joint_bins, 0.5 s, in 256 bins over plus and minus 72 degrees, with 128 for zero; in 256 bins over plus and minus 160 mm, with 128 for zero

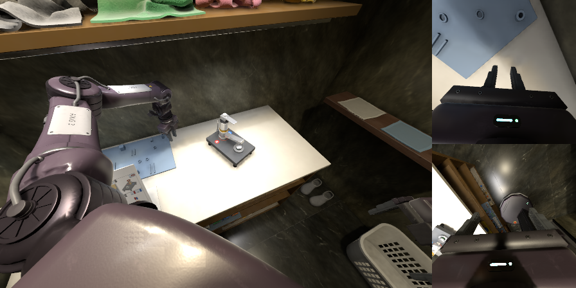R joints 157 66 -144 131 -84 23 -156, 355 -300 294, 0 0 -100, -87 -50 0, 110. L joints 96 62 -125 66 -64 14 13, 493 520 85, 0 0 -100, 99 10 0, 28. Torso joints 819. Base. Camera 123 38 685, 56 31 -77, 48 -88 0

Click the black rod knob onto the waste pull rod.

128 128 128 128 128 128 128 255 126 162 136 143 124 116 131 66 128 128 128 128
